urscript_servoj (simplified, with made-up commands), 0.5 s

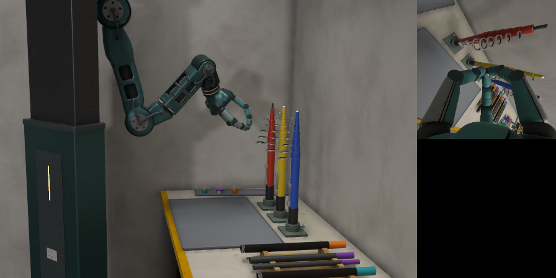R joints 45 7 131 26 -113 61, 394 -282 293, 42 -61 -67, -34 -79 51, 5, tips 0 -11 152, 10 6 151, -9 5 152. Torso joints 734. Base. Camera -1062 -1232 548, 79 59 -17, 61 -80 1
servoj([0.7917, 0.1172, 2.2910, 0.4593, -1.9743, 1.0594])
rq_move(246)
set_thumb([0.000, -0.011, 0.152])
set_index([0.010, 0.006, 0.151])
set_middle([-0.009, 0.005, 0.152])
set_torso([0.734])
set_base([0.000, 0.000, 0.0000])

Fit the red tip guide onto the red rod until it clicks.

servoj([0.7592, 0.5217, 2.1287, 0.5640, -1.9665, 2.0962])
rq_move(255)
set_thumb([0.000, -0.004, 0.148])
set_index([0.001, 0.001, 0.146])
set_middle([0.001, 0.000, 0.146])
set_base([0.000, 0.000, 0.0004])
